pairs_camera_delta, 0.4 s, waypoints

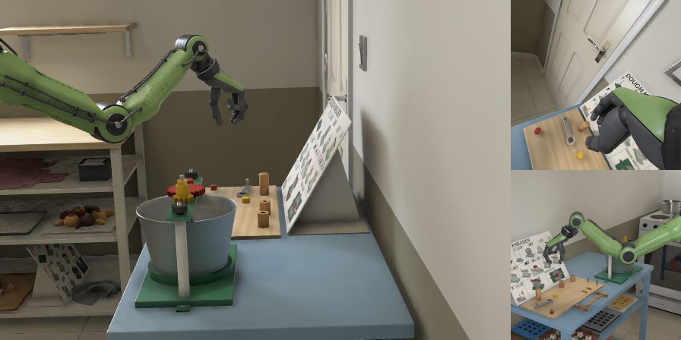R -74 -134 1986, 2 97 23, 84 -14 52, 30, tips 15 24 124, 23 69 125, 6 69 125, -10 41 66. Base. Camera 571, -3 -97 -24

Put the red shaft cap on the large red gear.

position x=-39 y=+29 z=+85 rotation rx=+0.1 ry=-11.9 rz=-2.9 grip=+1 thumb thumb_x=+0 thumb_y=+0 thumb_z=+0 index index_x=+0 index_y=+0 index_z=+0 middle middle_x=+0 middle_y=+0 middle_z=+0 ring ring_x=+0 ring_y=+0 ring_z=+0 | base forward=+0 left=+0 turn_left=+0.0
